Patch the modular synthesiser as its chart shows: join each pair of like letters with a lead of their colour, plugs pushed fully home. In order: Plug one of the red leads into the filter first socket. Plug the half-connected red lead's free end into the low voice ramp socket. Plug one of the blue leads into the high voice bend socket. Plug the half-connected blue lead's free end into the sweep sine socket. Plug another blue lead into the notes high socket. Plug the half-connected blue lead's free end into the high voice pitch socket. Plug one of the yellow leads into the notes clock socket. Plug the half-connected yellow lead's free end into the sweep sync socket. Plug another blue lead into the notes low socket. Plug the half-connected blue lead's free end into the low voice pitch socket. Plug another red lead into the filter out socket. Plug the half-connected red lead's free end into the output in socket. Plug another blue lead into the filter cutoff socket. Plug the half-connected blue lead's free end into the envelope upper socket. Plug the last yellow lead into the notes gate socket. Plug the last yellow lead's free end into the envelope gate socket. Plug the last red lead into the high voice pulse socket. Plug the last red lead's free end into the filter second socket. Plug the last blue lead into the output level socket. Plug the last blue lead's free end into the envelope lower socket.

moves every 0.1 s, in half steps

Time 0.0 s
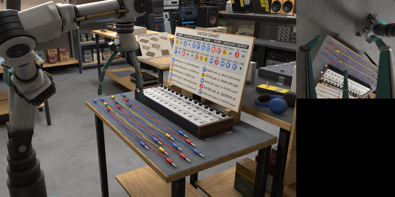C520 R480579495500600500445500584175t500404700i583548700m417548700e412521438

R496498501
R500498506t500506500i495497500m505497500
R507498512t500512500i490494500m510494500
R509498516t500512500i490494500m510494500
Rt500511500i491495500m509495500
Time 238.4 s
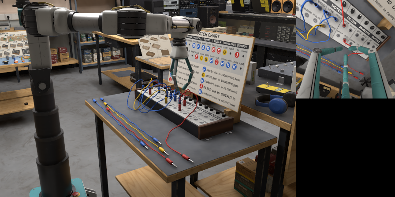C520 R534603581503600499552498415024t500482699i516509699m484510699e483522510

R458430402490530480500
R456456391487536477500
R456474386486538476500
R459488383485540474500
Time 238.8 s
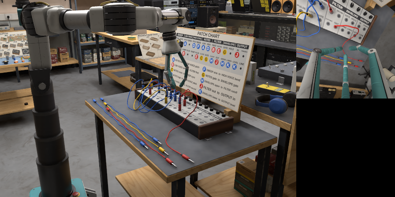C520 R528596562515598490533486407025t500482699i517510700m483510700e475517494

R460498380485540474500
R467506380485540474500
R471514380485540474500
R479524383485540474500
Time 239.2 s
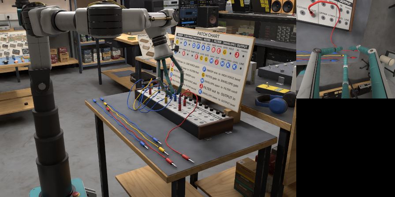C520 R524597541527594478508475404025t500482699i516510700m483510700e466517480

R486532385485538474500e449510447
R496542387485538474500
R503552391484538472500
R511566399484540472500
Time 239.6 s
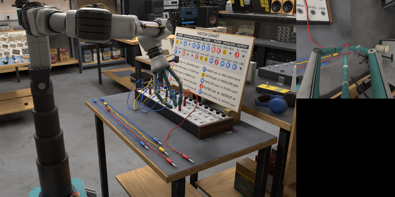C520 R524605521534586463482468407025t500482699i516510700m483510700e458519473

R516578407484540472500
R520590421487540473500
R521600433487538473500
R517610450488532477500e537534539
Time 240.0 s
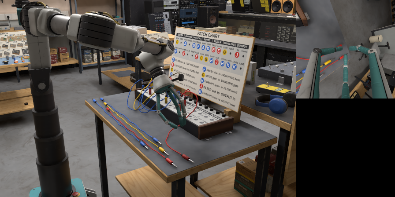C520 R528620506536578448456466417025t500482699i516510700m483510700e459524474

R514616464490524480500
R508604477493514488500
R504586488
R500552494
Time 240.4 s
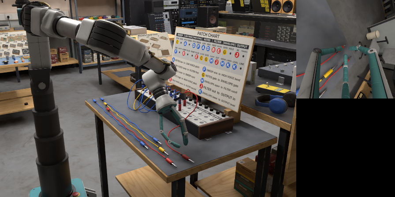C520 R530635502537573442447465423025t500482699i516510700m483509700e466530481

R497526499
hold
hold
hold
hold
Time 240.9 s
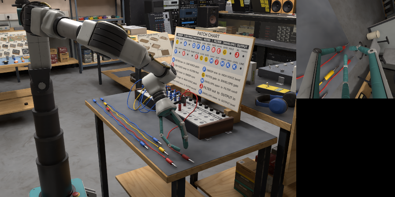C520 R530639502537573442447466422025t500482699i516510700m483509700e466532482

R502516495
R506534489500498500500
R506546487
R503546492
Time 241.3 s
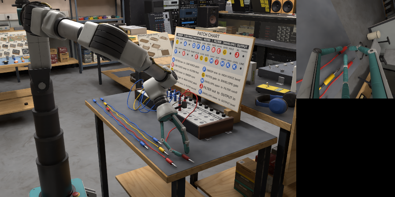C520 R531645500537573443448466422025t500482699i516510700m483509700e467534483

R500530496502498499500
R499514498
hold
Rt500500501i497498500m502497500
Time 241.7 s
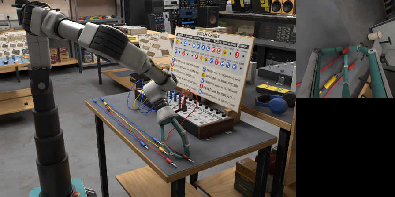C520 R532647500538573443448466422023t500483699i516510700m485511699e467535484

Rt500502501i495497500m503496500
Rt500502501m503496500
R497502497498500501500t500503501i495497500m503497500
Rt500498501i495497500m499499500
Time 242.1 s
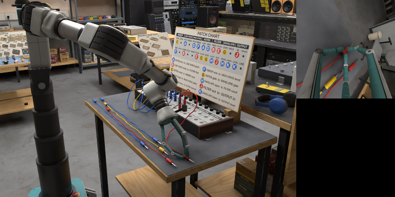C520 R532647500538573444448467421014t500487699i510506700m488508700e467535484

Ri495497500
Rt500500501i499499499m500499500
Rt500505499i494497497m506496498
hold
Ri494496498
Rt500503499i495497499
hold
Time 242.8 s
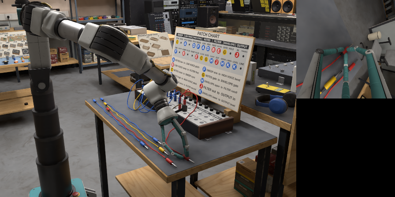C520 R532647500538573443448466422012t500488699i509505699m488508699e467535484

hold
R496498500t500506498i492496497m508494497
R496494500i491495497m509494497
R496488500
R496480500
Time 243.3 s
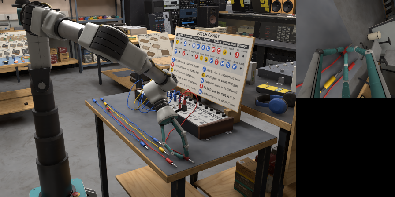C520 R532647500538573443448466422010t500488699i508504699m489508699e467535484

R492462507i494497498m507494497
R489442515503500501500t500505499i499500500m505494498
R485418528510504503500
R482398531519508505500
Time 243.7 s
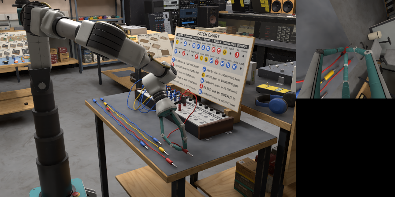C520 R530639502537574444448467421009t500488699i506504699m489508700e465532481

R484388535532512509500m506493497
R486388536539514512500
R492392538542516513500t500506497i497499499m507492496
R495396541545518514500m508492496
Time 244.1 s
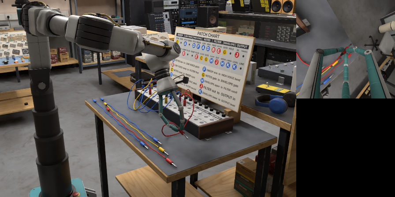C520 R528620510528588460443482420009t500488699i506504699m489507699e458525473

R501398545545518514500t500507497i496498499m508491496
R506400547546518514500
R515406552546518512500t500504499i499500500m505493498e489480489
R521414558546518512500e499484498
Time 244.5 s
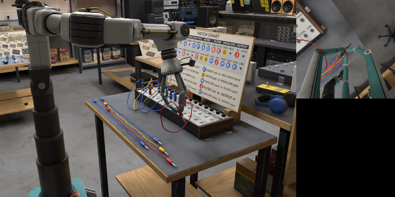C520 R528607518518596480436496423008t500488699i505503699m489507699e454521469

R533424565546516514500e513488510
R543436569545516514500m506493497e525492520
R553448571546516514500
R560458573546518512500
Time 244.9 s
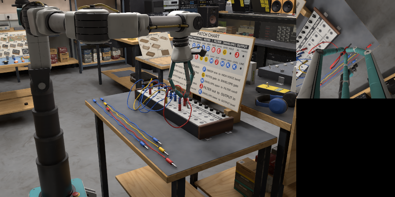C520 R536595532509599507428511432009t500488699i506503699m489507699e458519472

R564470573546518512500t500506498i498499499m507492496
R566478573546518512500t500507498m508491496
R568488572546518512500i497499499
R568496572546518512500
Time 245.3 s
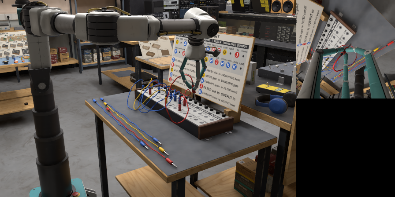C520 R547592546503595532420522444008t500488699i506503698m489507699e465522479

R570506571546518512500
R569518569546518512500
R566542566543516511500
R559566560538514508500
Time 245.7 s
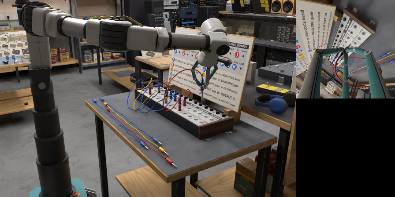C520 R559595559500583555413528458008t500488699i506503698m489507699e472529489

R544594545526510505500
R527610530
R511604517506504500500
R501586508t500505499i500501500m505494498
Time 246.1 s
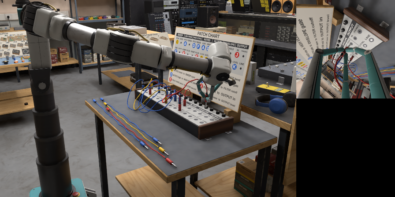C520 R564613564500578562412529464008t500488699i506503698m489507699e476540499

R497554503t500504499i497498499m506496498
hold
R496506501
hold
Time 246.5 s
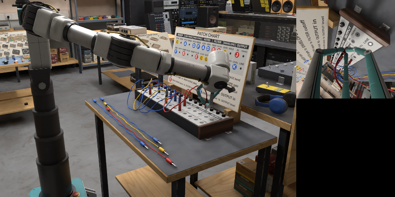C520 R564618564501578563411530464008t500488699i506502698m490508699e476544501

hold
hold
hold
hold
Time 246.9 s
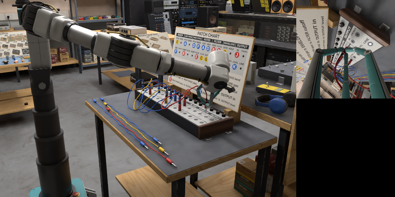C520 R564618564501578562411530464008t500488699i506502698m490508699e476544501

R494494502
hold
hold
hold
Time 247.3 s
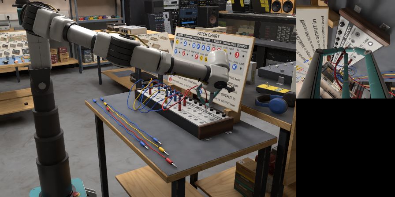C520 R564618564501578562411530464008t500488699i506502698m490508699e476544501

hold
R496508500
R497520497
R497524497
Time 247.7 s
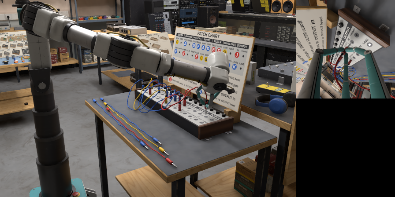C520 R564619564501578562411530464008t500488699i506502698m490508699e476545501

R497518499
R498512501
R496510501
R496508501
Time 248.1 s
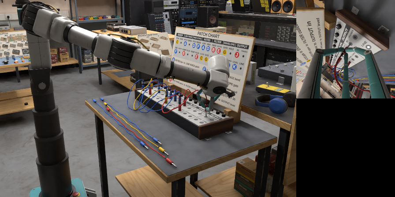C520 R564623564501578562411530464008t500488699i506502698m490508699e476546503

hold
hold
hold
R494500502
R494504502
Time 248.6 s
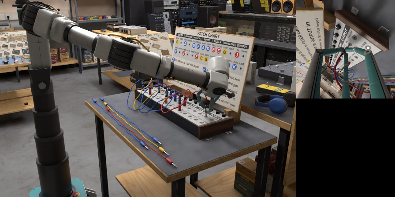C520 R564624564501578562411530464008t500488699i506502698m490508699e476547503

Rt500501499i501501499m502497498
Rt500495500i508505501m496501500
Rt500491500i513508501m492503500
Rt500492501m491503501
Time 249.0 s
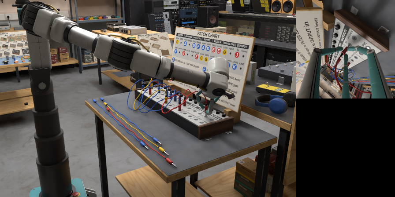C520 R564624564501578562411530464019t500483699i513507699m486509699e476547503

hold
Rt500499500m498501500
hold
R496496501498500501500
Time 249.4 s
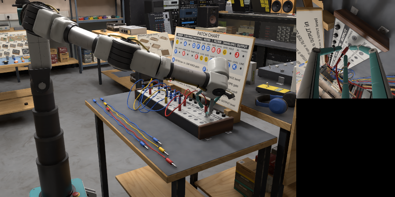C520 R564624564501578562411530464031t500478699i519510699m481511699e476547503

R496496501494500500500
R495494504489500500500
R495492509480500499500
R494490511472500500500
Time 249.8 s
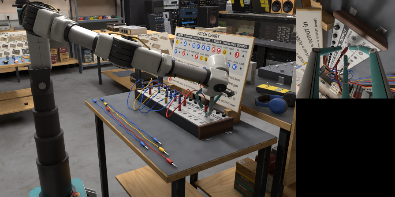C520 R564624564501582557411527462031t500478699i519510699m481511699e477545503

R493488516463500500500
R494486517460500501500e526450533
R494482517457500500500
R496478517455500501500
